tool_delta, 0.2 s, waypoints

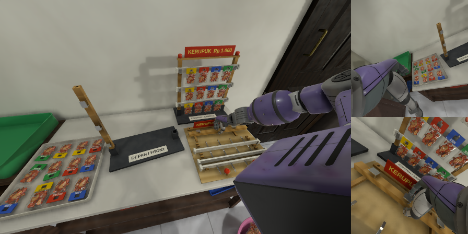R 259 522 494, 0 100 0, -25 -1 97, 22, tips 15 28 124, 21 66 125, 4 65 125, -13 64 122. L -426 136 -51, 0 100 0, 53 0 -85, 96, tips 15 12 123, 21 -106 124, 4 -106 125, -13 -107 122. Base. Head -32 40. Camera 1276, 0 64 77, 100 0 0

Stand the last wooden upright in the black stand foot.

R500500500500500500493t500503500i500495500m500495500r500494500 L500500500 B500500500
